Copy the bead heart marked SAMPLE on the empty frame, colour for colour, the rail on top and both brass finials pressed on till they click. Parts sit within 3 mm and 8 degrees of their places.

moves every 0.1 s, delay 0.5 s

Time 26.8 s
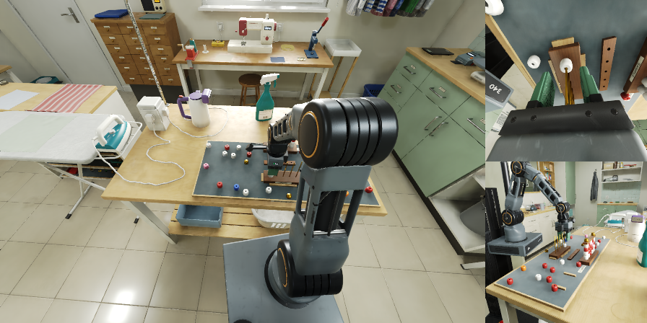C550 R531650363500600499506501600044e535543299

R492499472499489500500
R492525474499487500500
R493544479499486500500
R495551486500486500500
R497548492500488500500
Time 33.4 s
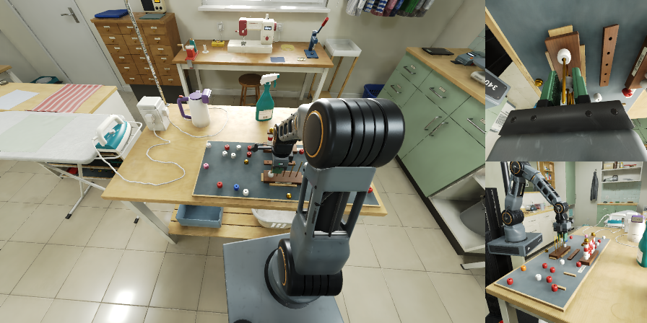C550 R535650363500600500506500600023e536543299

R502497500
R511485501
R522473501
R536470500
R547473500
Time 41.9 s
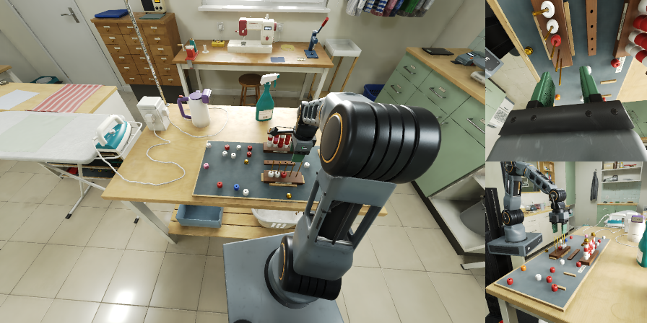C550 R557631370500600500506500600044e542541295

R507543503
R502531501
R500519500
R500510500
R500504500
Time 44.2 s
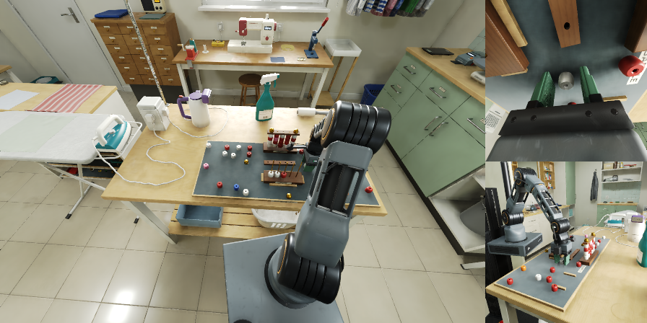C550 R575666380500600499506501600044e555558321

hold
R500497500
R499481500
R498463499
R494450495
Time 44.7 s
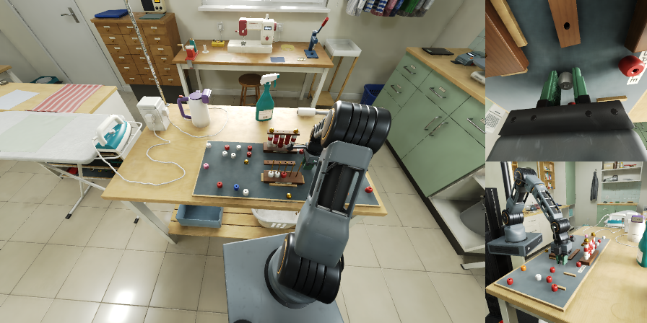C550 R575666380500600499506501600022e555558321

R489446491
R480448485
R472455479
R465469474
R462484472
R468497476
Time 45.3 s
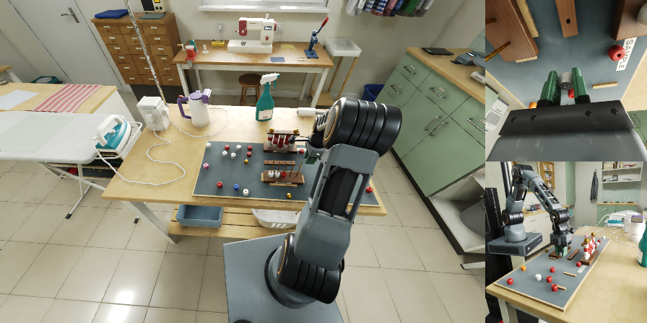C550 R574652379500600500506500600022e552552313

R477505483
R487507491
R494505496
R498503498
hold
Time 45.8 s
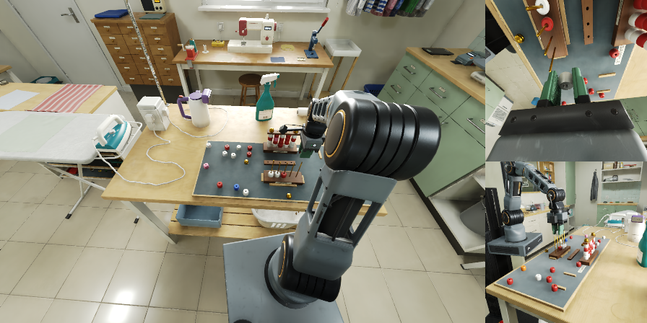C550 R558631367500600500506500600022e542541294

R500501500
hold
hold
hold
R500504501
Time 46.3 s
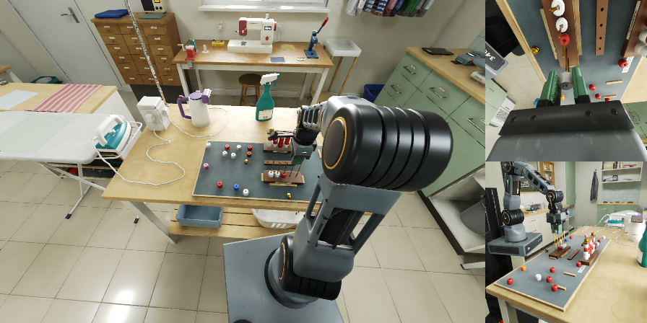C550 R552633362500600499506501600022e540539290

R500508501
R500511500
R500512500
R500520500
R500528500
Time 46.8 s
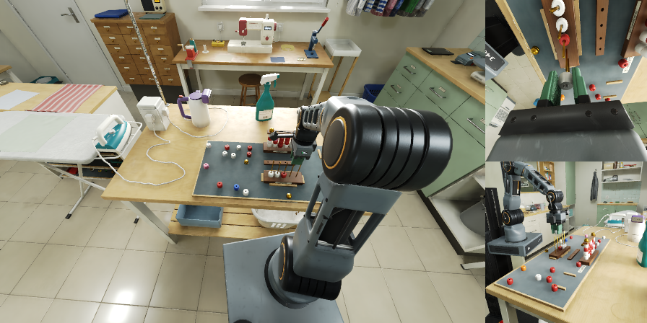C550 R552634362500600499506501600022e540539290

R500526500
R500520500
R500511500
hold
hold
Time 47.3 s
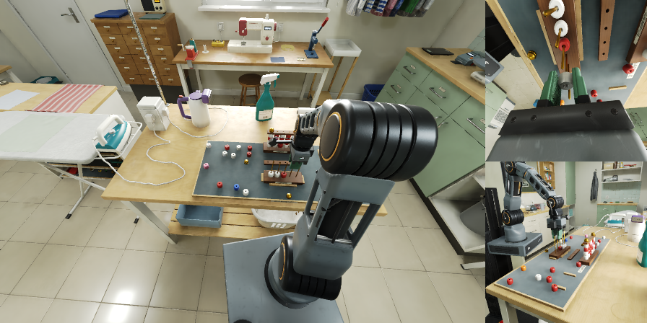C550 R552642362500600499506501600022e541541294

hold
R500500500500500500522
hold
hold
hold
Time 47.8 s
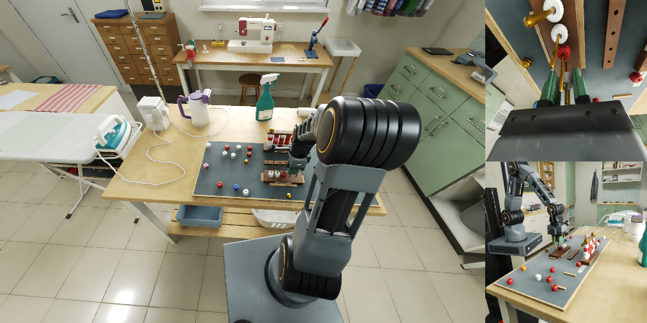C550 R551650362500600499506501600022e541543299

hold
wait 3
R500497500
R498481499
R493465497
R482457493
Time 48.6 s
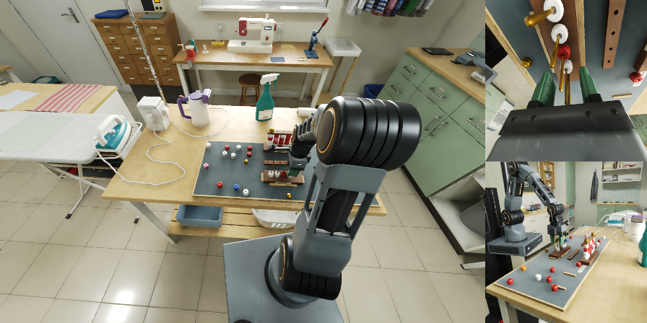C550 R551650362500600499506501600044e541543299

R470459489
R458474484
R450491480
R447507480
R448519481
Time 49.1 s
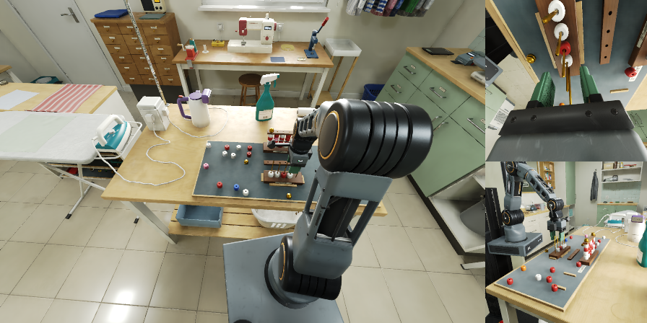C550 R549639361500600500506500600044e539539290

R452530482
R457537483
R465542486
R473544489
R483537493
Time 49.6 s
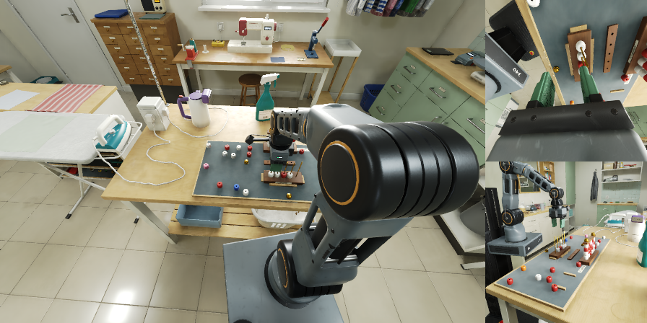C550 R527631353501600500506500600044e535537280

R492527497
R497517499
R499509499
R500504499
R500502500
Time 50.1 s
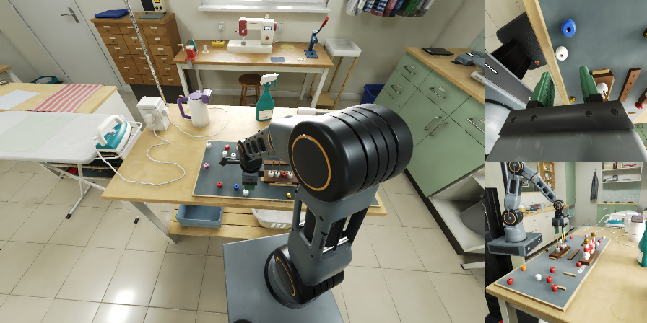C550 R505651344501600499506501600044e528540289

hold
hold
hold
R500508500
R500516500
